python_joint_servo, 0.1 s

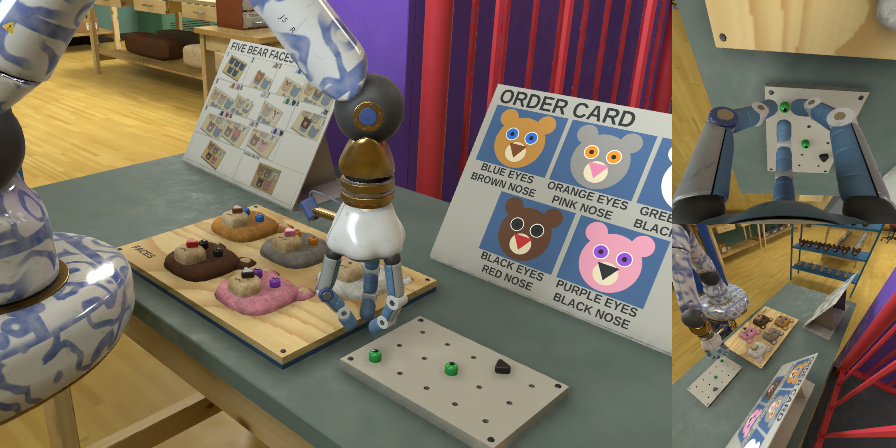R joints 37 31 -8 112 6 38 -22, 372 -295 67, 0 0 -100, 89 -45 0, 18, tips 0 -17 146, 15 9 147, -15 9 147. Torso joints 580. Base. Camera -158 -793 488, 64 66 -38, 72 -69 0
arm.servo_j([0.642, 0.536, -0.141, 1.949, 0.112, 0.665, -0.388])
arm.gripper.move(0.018)
arm.move_thumb(0.000, -0.017, 0.146)
arm.move_index(0.015, 0.009, 0.147)
arm.move_middle(-0.015, 0.009, 0.147)
torso.move(0.580)
base.move(0.000, 0.000, 0.000)

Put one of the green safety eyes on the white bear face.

arm.servo_j([0.633, 0.560, -0.179, 1.916, 0.147, 0.671, -0.281])
arm.gripper.move(0.019)
arm.move_middle(-0.015, 0.008, 0.147)
